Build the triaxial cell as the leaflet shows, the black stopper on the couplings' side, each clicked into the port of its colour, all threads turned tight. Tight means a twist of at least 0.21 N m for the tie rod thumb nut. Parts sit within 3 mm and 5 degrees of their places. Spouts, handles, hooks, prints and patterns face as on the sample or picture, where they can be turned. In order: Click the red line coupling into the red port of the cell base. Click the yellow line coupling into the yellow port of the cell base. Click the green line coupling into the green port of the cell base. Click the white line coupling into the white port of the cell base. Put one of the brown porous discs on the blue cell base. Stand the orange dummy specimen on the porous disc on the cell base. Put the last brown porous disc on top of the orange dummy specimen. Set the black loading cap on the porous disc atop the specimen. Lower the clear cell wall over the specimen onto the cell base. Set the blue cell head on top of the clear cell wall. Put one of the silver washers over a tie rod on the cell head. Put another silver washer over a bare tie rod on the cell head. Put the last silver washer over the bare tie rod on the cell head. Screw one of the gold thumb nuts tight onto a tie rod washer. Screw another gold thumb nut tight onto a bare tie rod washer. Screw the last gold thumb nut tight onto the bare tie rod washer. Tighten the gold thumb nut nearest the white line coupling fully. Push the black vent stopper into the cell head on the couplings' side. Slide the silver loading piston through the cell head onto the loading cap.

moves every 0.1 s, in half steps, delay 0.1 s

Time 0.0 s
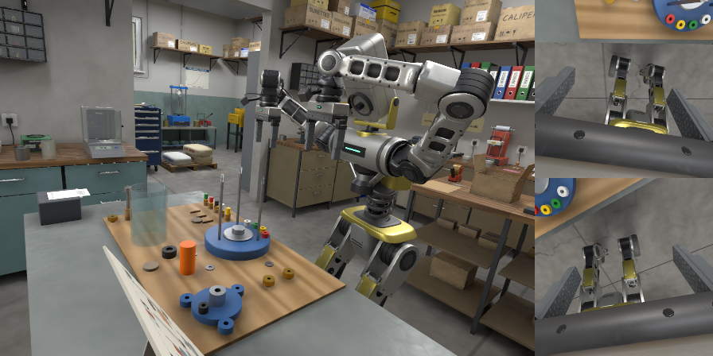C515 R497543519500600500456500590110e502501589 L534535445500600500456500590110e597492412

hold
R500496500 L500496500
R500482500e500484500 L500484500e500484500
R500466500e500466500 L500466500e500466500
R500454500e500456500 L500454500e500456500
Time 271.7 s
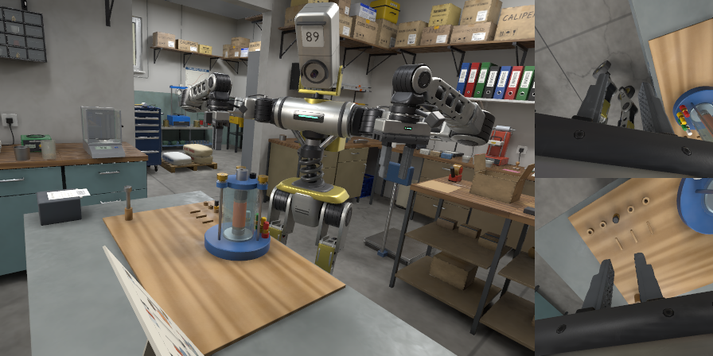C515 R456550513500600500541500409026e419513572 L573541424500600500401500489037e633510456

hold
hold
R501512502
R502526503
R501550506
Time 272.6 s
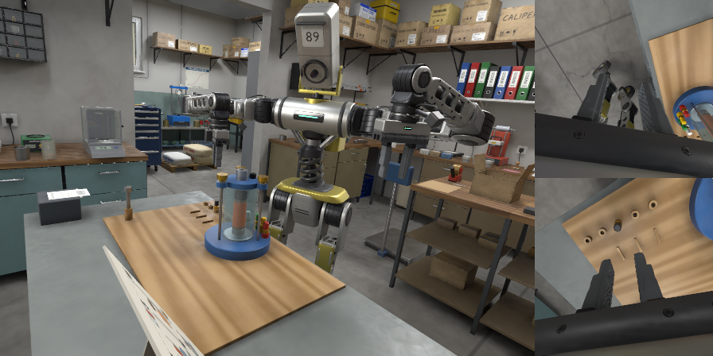C515 R456571515500600500541500409026e419520577 L573541424500600500401500489037e633510456

R504602514
R503594512
R501582509
R500558504
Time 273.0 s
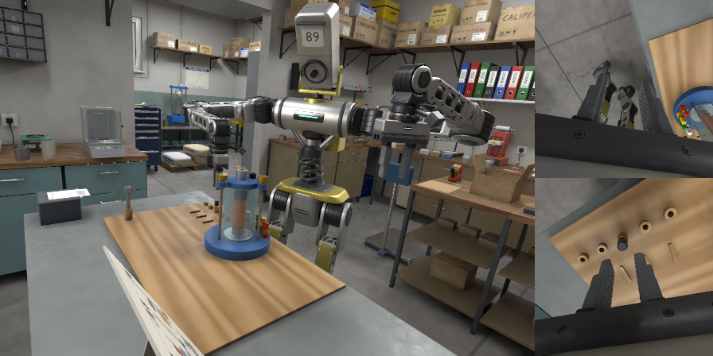C515 R457591518500600501540501408026e420527579 L573541424500600500401500489037e633510456

R501534502e499502498
R500514500e498498501
Re500500500
R500500500
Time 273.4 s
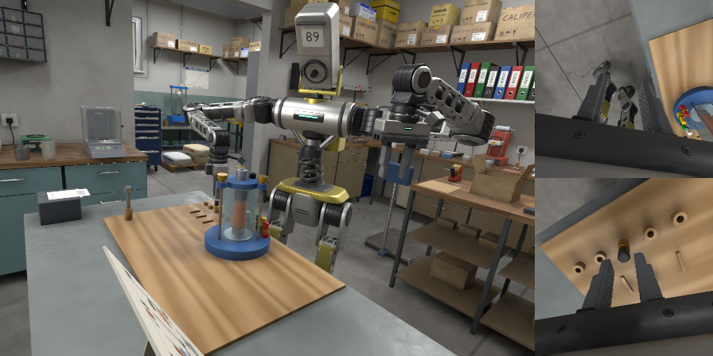C515 R457596518500600500540500408026e420528579 L573541424500600500401500489037e633510456

hold
R500502500
R500508500499500498500
R500516500
R500528500
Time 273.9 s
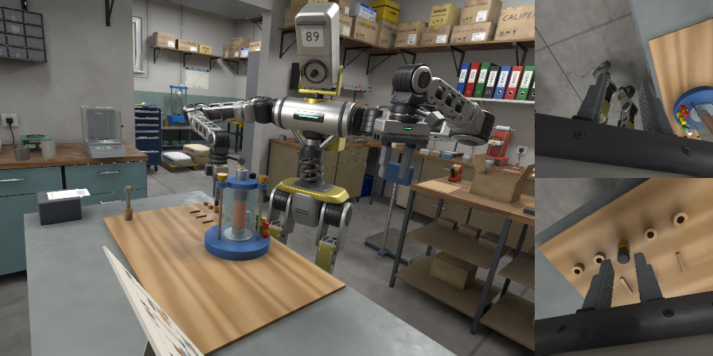C515 R457598518500600500540500408026e420528579 L573541424500600500401500489037e633510456

R502536499
R500530500
R500518500
R500508500
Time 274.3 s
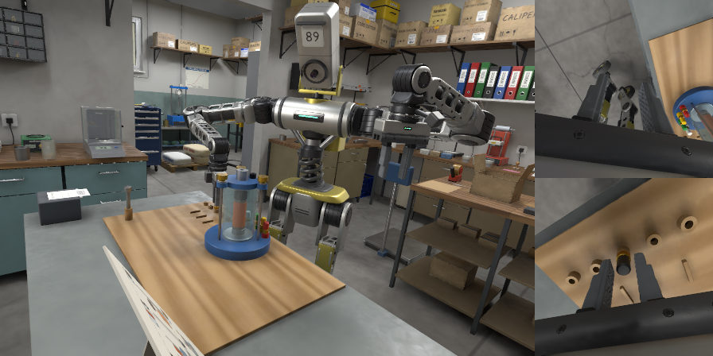C515 R457604518500600500540500408026e420531578 L573541424500600500401500489037e633510456

hold
hold
R500500500500500500474
hold
hold
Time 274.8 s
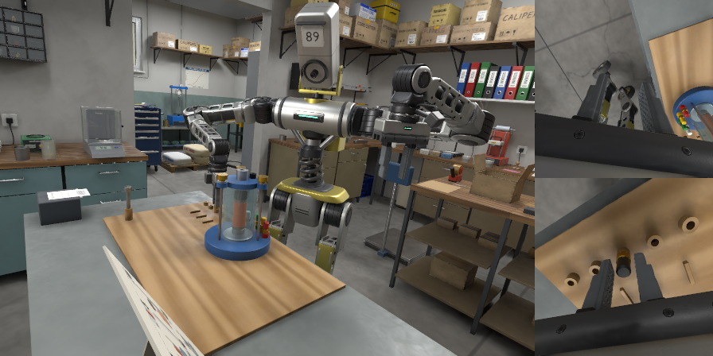C515 R457604518500600500540500408015e420531578 L573541424500600500401500489037e633510456

hold
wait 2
R500490500
R502476499
R504454495
